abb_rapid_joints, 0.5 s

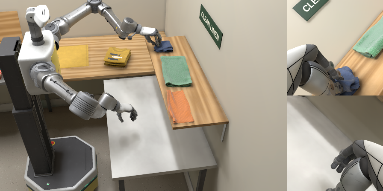R joints 85 78 -128 135 0 -44 110, 510 -251 892, 5 2 -100, 96 26 5, 44, tips 14 20 134, 24 81 136, 7 81 135, -11 81 132. L joints 89 64 -91 111 24 -47 80, 765 152 1147, 50 0 -87, -81 34 -47, 0, tips 17 -39 135, 26 -54 136, 6 -56 136, -11 -52 132. Torso joints 729. Base. Camera 411 -1580 2194, 11 76 -64, 99 -15 0
T_ROB_R: MoveAbsJ [84.5,77.7,-128.3,134.5,-0.4,-44.3,109.7], vmax, fine, tool0;
T_ROB_R: g_MoveTo 44.2;
T_ROB_R: Set_thumb [13.6,20.4,134.2];
T_ROB_R: Set_index [24.4,80.8,135.7];
T_ROB_R: Set_middle [6.5,80.7,134.9];
T_ROB_R: Set_ring [-11.2,81.3,131.6];
T_ROB_L: MoveAbsJ [89.4,63.9,-91.2,110.9,24.0,-47.3,80.3], vmax, fine, tool0;
T_ROB_L: g_MoveTo 0.0;
T_ROB_L: Set_thumb [16.6,-39.2,134.7];
T_ROB_L: Set_index [26.1,-54.3,135.8];
T_ROB_L: Set_middle [6.2,-55.6,135.9];
T_ROB_L: Set_ring [-11.3,-51.6,131.6];
Set_torso [729.5];
Set_base [0.0,0.0,0.0];

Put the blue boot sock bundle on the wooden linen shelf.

T_ROB_R: g_MoveTo 44.5;
T_ROB_R: Set_thumb [13.4,19.8,133.8];
T_ROB_R: Set_index [24.8,81.1,135.5];
T_ROB_R: Set_ring [-11.2,81.3,131.7];
T_ROB_L: MoveAbsJ [89.6,64.1,-91.1,111.2,24.2,-47.5,80.2], vmax, fine, tool0;
T_ROB_L: g_MoveTo 43.4;
T_ROB_L: Set_thumb [13.7,-18.9,134.0];
T_ROB_L: Set_index [24.9,-82.3,135.5];
T_ROB_L: Set_middle [6.3,-81.4,135.2];
T_ROB_L: Set_ring [-11.3,-77.6,131.7];
Set_base [0.0,-0.1,0.0];
